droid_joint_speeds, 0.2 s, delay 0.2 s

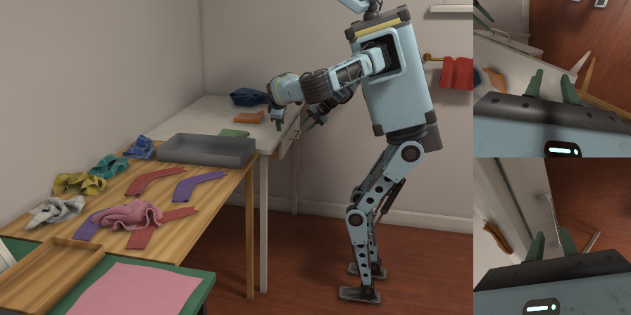R joints 39 56 -72 123 -8 -64 -7, 385 -246 750, 67 1 -74, -74 0 -67, 32. L joints 90 60 -90 116 90 -55 49, 421 189 889, 4 -48 -88, 4 88 -48, 36. Torso joints 461. Base. Camera 2 2107 1489, 29 -89 -36, -95 -30 -2

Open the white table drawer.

[0.00, -0.04, 0.00, -0.09, -0.01, 0.05, 0.00, 0.71, 0.00, 0.00, 0.00, 0.00, 0.00, 0.00, 0.00, 0.67, 0.000, 0.000, 0.000, 0.00]
